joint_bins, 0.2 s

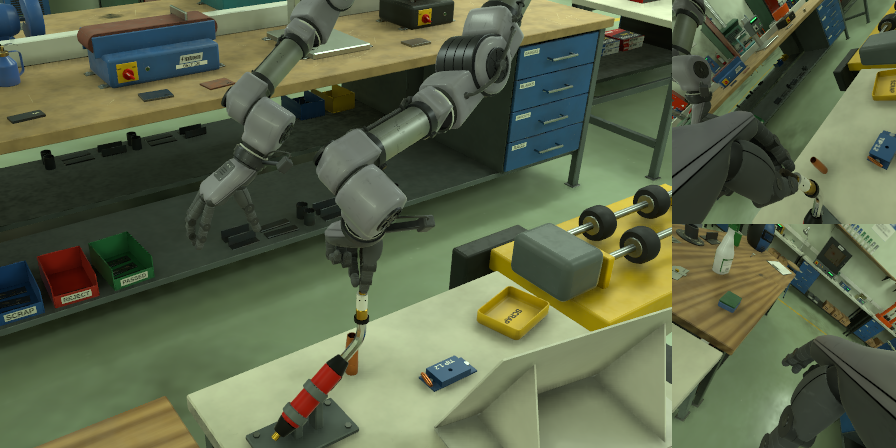R joints 53 -22 8 137 32 -135, 617 85 984, 0 0 -100, 100 0 0, 96, tips 15 -12 123, 26 105 124, 5 106 125, -16 106 122, -40 102 103. L joints 45 21 35 46 -103 -123, 507 400 1031, 0 0 -100, 29 96 0, 4, tips 15 -35 125, 21 -56 126, 5 -53 126, -11 -40 66, -27 -38 59. Torso joints 715. Camera 1009 1249 1685, -41 -77 -49, -88 47 0

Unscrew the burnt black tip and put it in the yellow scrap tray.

128 128 127 128 128 128 255 128 128 128 128 128 128 128 128 128 128 128 128 128 128 128 125 129 134 131 128 133 0 129 114 124 128 131 127 128 130 126 128 128 127 128 128 127 128
